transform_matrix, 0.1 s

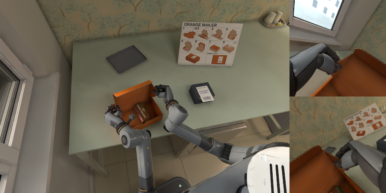R 616 -30 1178, 75 49 -45, 57 -82 5, 0, tips 17 41 124, 24 57 125, 6 54 124, -13 51 120. L 606 206 1176, 80 -42 -43, -49 -87 -6, 0, tips 18 -39 123, 24 -56 125, 6 -53 124, -13 -49 120. Base. Camera 155 260 1938, 49 -24 -84, -42 -91 2
right matrix: 0.340 0.571 0.747 0.616 0.295 -0.819 0.492 -0.030 0.893 0.053 -0.447 1.178; gripper: 0.000; thumb: 0.017 0.041 0.124; index: 0.024 0.057 0.125; middle: 0.006 0.054 0.124; ring: -0.013 0.051 0.120
left matrix: 0.350 -0.493 0.796 0.606 -0.266 -0.867 -0.421 0.206 0.898 -0.065 -0.435 1.176; gripper: 0.000; thumb: 0.018 -0.039 0.123; index: 0.024 -0.056 0.125; middle: 0.006 -0.053 0.124; ring: -0.013 -0.049 0.120
base: 0.000 0.000 0.000

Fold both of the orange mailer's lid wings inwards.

right matrix: 0.376 0.583 0.720 0.610 0.273 -0.812 0.515 -0.016 0.885 0.003 -0.465 1.176; thumb: 0.016 0.040 0.124; index: 0.024 0.057 0.124; middle: 0.006 0.055 0.124; ring: -0.013 0.052 0.119
left matrix: 0.391 -0.508 0.768 0.603 -0.234 -0.862 -0.451 0.195 0.890 -0.004 -0.455 1.170; thumb: 0.017 -0.039 0.123; index: 0.024 -0.055 0.124; middle: 0.006 -0.054 0.124; ring: -0.013 -0.051 0.121
